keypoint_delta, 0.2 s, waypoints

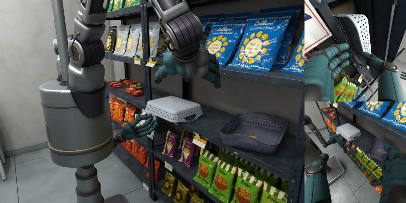R 133 183 934, 14 51 85, 99 -5 -13, 202, tips 0 -119 232, 37 116 235, 0 116 235, -37 116 235. L -37 628 1646, 87 -47 16, -31 -77 -56, 48, tips 0 39 232, 37 -37 234, 0 -37 234, -37 -37 235. Camera 1518, -1 29 96, 100 4 0

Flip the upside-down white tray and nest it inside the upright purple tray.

R500500500t500500500i500500500m500500500r500500500 L502494499503504504499494496t500495500i500504500m500504500r500506500
